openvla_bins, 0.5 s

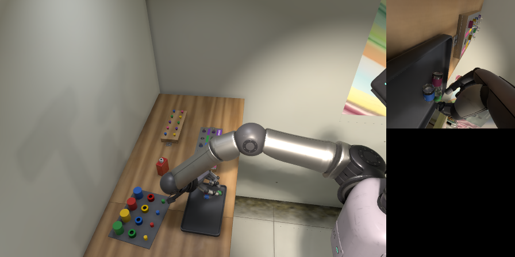R 85 216 1052, 78 58 25, 25 -65 72, 10, tips 12 24 105, 13 55 105, 5 37 62, -8 34 55. Base. Camera 889, -6 -75 -66

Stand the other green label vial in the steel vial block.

128 132 131 128 129 129 29 128 128 128 128 128 128 128 128 128 128 128 128 128 128 128
